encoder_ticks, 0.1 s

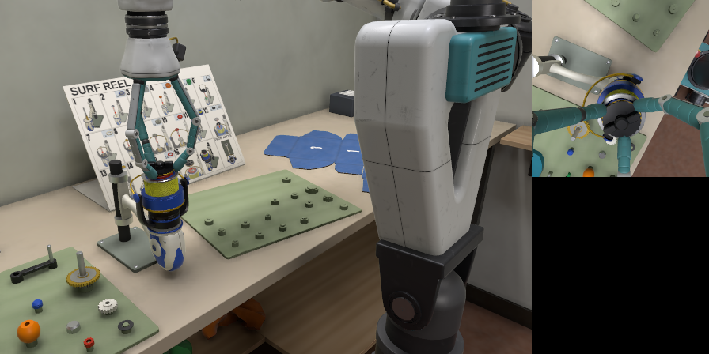R joints 114 5 -96 93 -71 85 93, 402 155 203, 0 1 -100, -99 13 0, 36, tips 0 -24 198, 25 9 199, -18 16 199. Torso joints 301. Camera -204 550 486, 63 -67 -39, -73 -69 1
3344,2104,956,3102,1243,3011,3110,36,0,-24,198,25,9,199,-18,16,199,301

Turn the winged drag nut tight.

3359,2104,940,3106,1257,2998,3286,21,0,1,190,-14,-1,184,7,-12,185,301
